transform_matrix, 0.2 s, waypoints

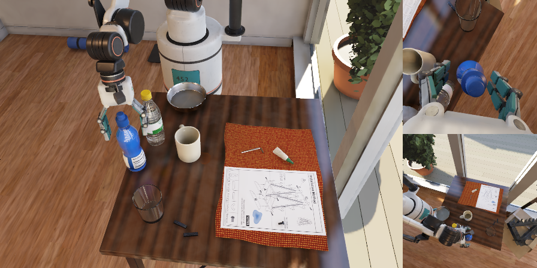R 666 -59 158, 28 9 -96, 30 -95 0, 96. Camera 1258 295 853, -65 -14 -75, -16 99 -5
matrix: 0.913 0.298 0.280 0.666 0.285 -0.955 0.088 -0.059 0.293 0.000 -0.956 0.158; gripper: 0.096

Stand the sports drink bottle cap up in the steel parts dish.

matrix: 0.913 0.298 0.278 0.668 0.285 -0.954 0.088 -0.058 0.292 -0.001 -0.956 0.152
